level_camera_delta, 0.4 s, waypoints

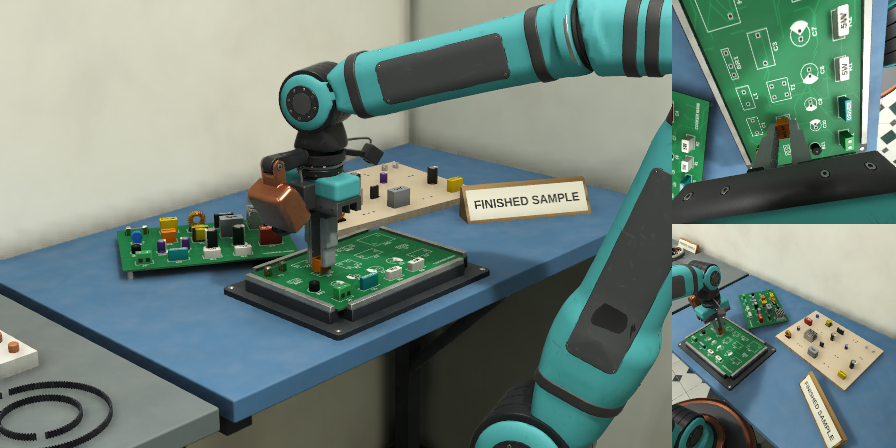R -27 547 1452, 0 100 0, 71 0 -71, 16. Base. Camera 601, 0 33 95, 100 1 0

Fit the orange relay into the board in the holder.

R500506500500500500495 B500500500
